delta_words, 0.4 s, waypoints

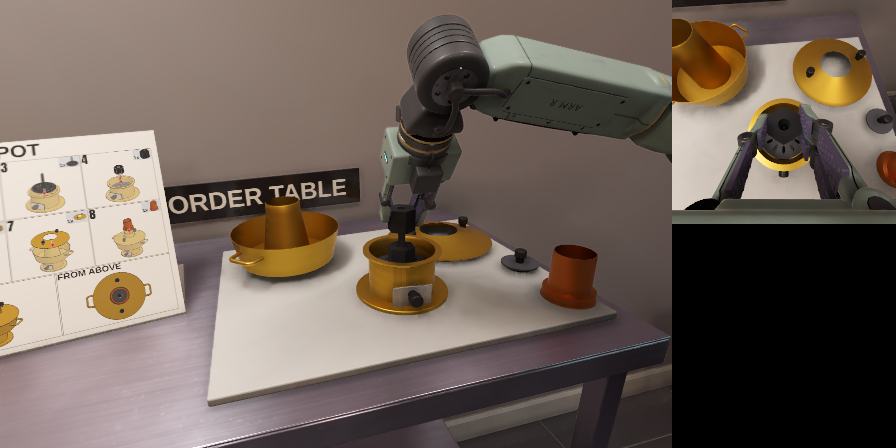R 92 180 546, -7 80 60, 99 -1 12, 37. Camera 333, -2 34 94, 100 5 0

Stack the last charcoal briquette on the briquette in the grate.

R down 26 tipaway 0 close 9
